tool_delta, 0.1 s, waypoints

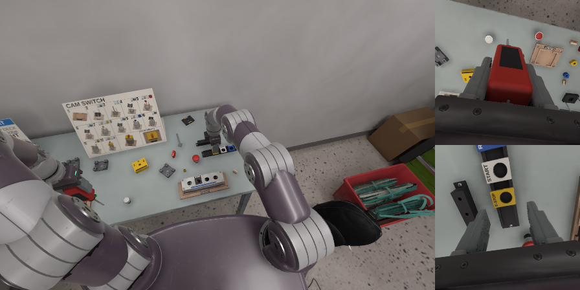R -17 820 557, 0 100 0, 23 0 -97, 56. L -468 618 237, 0 100 1, -96 0 -26, 46. Base. Camera 891, 0 82 57, 100 0 0

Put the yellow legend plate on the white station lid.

R502496503500501500500 L501499499499500501490 B500499500
